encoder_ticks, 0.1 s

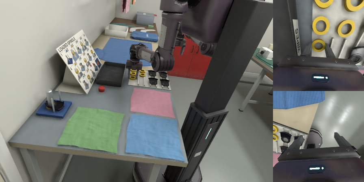R joints 14 -9 17 87 -57 -105 41, 494 -214 148, 0 0 -100, 0 -100 0, 110. L joints -4 -1 -7 86 10 -81 -29, 421 185 19, 0 0 -100, -45 -90 0, 44. Torso joints 900. Base. Camera -538 678 606, 73 -41 -55, -42 -90 12
2212,1948,2242,3037,1402,854,2517,110,1998,2037,1967,3028,2163,1121,1713,44,900,0,0,2048

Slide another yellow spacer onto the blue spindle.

2212,1947,2242,3037,1402,854,2517,110,1992,2041,1964,3055,2164,1099,1715,34,900,0,0,2048
